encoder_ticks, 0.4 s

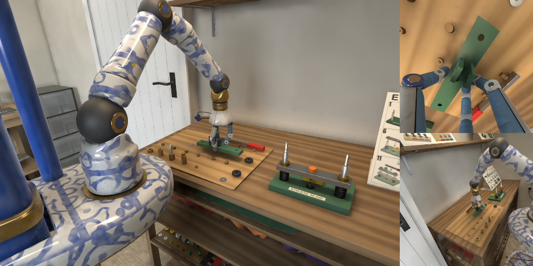R joints -24 40 -19 103 20 40 -20, 524 75 51, 0 1 -100, 97 23 0, 20, tips 0 -43 146, 4 2 145, -5 2 146. Torso joints 534. Base. Camera -104 -559 464, 59 72 -38, 76 -65 -6
1780,2507,1831,3218,2273,2501,1820,20,0,-43,146,4,2,145,-5,2,146,534,0,0,2048

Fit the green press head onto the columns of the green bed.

1844,2457,1813,3205,2245,2566,1766,36,0,-11,135,-28,-17,112,30,-17,111,534,0,0,2048
